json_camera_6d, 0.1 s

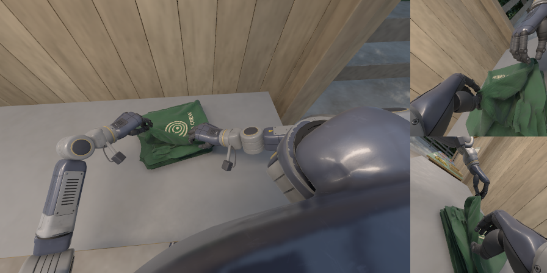R -35 28 622, -38 33 86, -82 -54 -16, 24, tips 15 27 124, 21 66 125, 4 66 125, -12 67 122, -28 68 109. L -233 -28 609, 19 16 97, -50 87 -4, 0, tips 16 -55 120, 20 -67 126, 5 -39 120, -13 -51 121, -27 -53 109. Base. Head -28 58. Camera 688, 0 -53 -85
{"right": {"position": [-0.035, 0.028, 0.622], "rotation": [-0.418, 0.773, -0.477, -0.823, -0.545, -0.161], "gripper": 0.024, "thumb": [0.015, 0.027, 0.124], "index": [0.021, 0.066, 0.125], "middle": [0.004, 0.066, 0.125], "ring": [-0.012, 0.067, 0.122], "little": [-0.028, 0.068, 0.109]}, "left": {"position": [-0.233, -0.028, 0.609], "rotation": [0.845, 0.474, -0.249, -0.498, 0.866, -0.044], "gripper": 0.000, "thumb": [0.016, -0.055, 0.120], "index": [0.020, -0.067, 0.126], "middle": [0.005, -0.039, 0.120], "ring": [-0.013, -0.051, 0.121], "little": [-0.027, -0.053, 0.109]}, "base": [0.000, 0.000, 0.000], "head": [-0.489, 1.014]}

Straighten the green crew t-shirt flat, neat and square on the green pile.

{"right": {"position": [-0.037, 0.030, 0.620], "rotation": [-0.426, 0.769, -0.476, -0.820, -0.551, -0.157], "gripper": 0.024, "thumb": [0.015, 0.027, 0.124], "index": [0.021, 0.067, 0.125], "middle": [0.004, 0.067, 0.125], "ring": [-0.013, 0.067, 0.122], "little": [-0.028, 0.068, 0.109]}, "left": {"position": [-0.233, -0.030, 0.609], "rotation": [0.840, 0.480, -0.253, -0.505, 0.862, -0.043], "gripper": 0.000, "thumb": [0.020, -0.079, 0.105], "index": [0.020, -0.046, 0.118], "middle": [0.006, -0.038, 0.119], "ring": [-0.013, -0.052, 0.121], "little": [-0.027, -0.053, 0.109]}, "base": [0.000, 0.000, 0.000], "head": [-0.488, 1.014]}
